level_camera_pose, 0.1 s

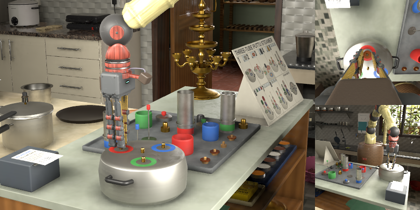R -101 439 1295, 1 100 0, 44 0 90, 27. Base. Camera 571, 0 26 96, 100 1 0
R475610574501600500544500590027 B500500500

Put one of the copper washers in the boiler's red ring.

R475611574501600500544500590019
